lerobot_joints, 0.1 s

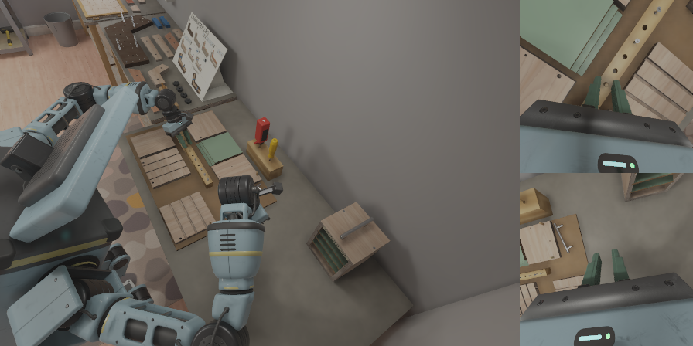R joints 145 59 -84 108 87 -97 57, 547 -324 243, 40 -6 -92, -16 -99 0, 20. L joints 120 46 -84 88 101 -73 -36, 601 200 56, 9 -40 -91, -97 -24 1, 20. Torso joints 296. Base. Camera 243 -559 944, 46 40 -79, 75 -65 11
{"right_j1.pos": 144.8, "right_j2.pos": 58.8, "right_j3.pos": -83.8, "right_j4.pos": 107.6, "right_j5.pos": 87.4, "right_j6.pos": -96.7, "right_j7.pos": 56.9, "right_grip.pos": 18, "left_j1.pos": 119.8, "left_j2.pos": 45.6, "left_j3.pos": -84.4, "left_j4.pos": 88.4, "left_j5.pos": 101.0, "left_j6.pos": -72.6, "left_j7.pos": -35.6, "left_grip.pos": 18, "t1.pos": 296.1, "forward.pos": 0.0, "left.pos": 0.0, "turn_left.pos": 0.0}

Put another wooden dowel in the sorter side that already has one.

{"right_j1.pos": 144.8, "right_j2.pos": 58.8, "right_j3.pos": -83.8, "right_j4.pos": 107.6, "right_j5.pos": 87.4, "right_j6.pos": -96.7, "right_j7.pos": 56.9, "right_grip.pos": 18, "left_j1.pos": 120.0, "left_j2.pos": 45.4, "left_j3.pos": -84.5, "left_j4.pos": 88.4, "left_j5.pos": 100.7, "left_j6.pos": -72.9, "left_j7.pos": -35.3, "left_grip.pos": 1, "t1.pos": 296.1, "forward.pos": 0.0, "left.pos": 0.0, "turn_left.pos": 0.0}
